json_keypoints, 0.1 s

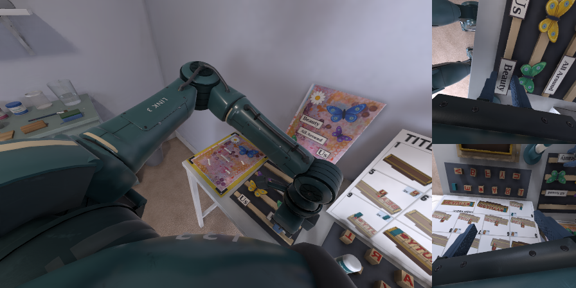R 398 -286 269, 0 0 -100, 0 100 0, 110. L 315 -33 56, 0 0 -100, 97 -26 0, 27. Base. Camera 100 44 486, 62 39 -68, 53 -85 0
{"right": {"points": [397.5, -285.8, 388.8, 397.5, -350.8, 268.8, 397.5, -220.8, 268.8]}, "left": {"points": [315.3, -33.4, 176.3, 337.7, -39.4, 56.2, 292.2, -27.3, 56.4]}, "base": [0.0, 0.0, 0.000]}

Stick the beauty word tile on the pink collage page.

{"left": {"points": [319.3, -28.5, 176.3, 338.9, -33.8, 56.3, 299.1, -23.2, 56.3]}, "base": [-0.1, 0.0, 0.000]}
